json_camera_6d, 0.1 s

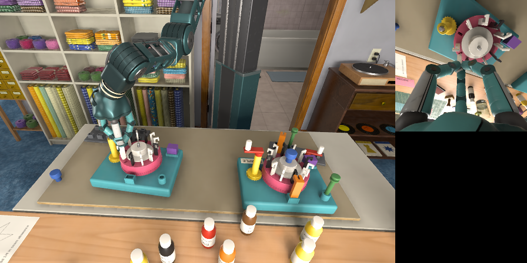R -220 25 616, -1 80 59, 98 12 -15, 2, tips 0 -10 152, 8 5 152, -8 4 152. Base. Camera 559, 0 -80 -59
{"arm": {"position": [-0.220, 0.025, 0.616], "rotation": [0.187, -0.582, 0.791, 0.982, 0.115, -0.147], "gripper": 0.002, "thumb": [0.000, -0.010, 0.152], "index": [0.008, 0.005, 0.152], "middle": [-0.008, 0.004, 0.152]}, "base": [0.000, 0.000, 0.000]}

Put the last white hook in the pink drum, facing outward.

{"arm": {"position": [-0.220, 0.031, 0.620], "rotation": [0.188, -0.583, 0.791, 0.982, 0.115, -0.149], "gripper": 0.000, "thumb": [0.000, -0.004, 0.150], "index": [0.002, 0.000, 0.149], "middle": [-0.001, -0.001, 0.148]}, "base": [0.000, 0.000, 0.000]}
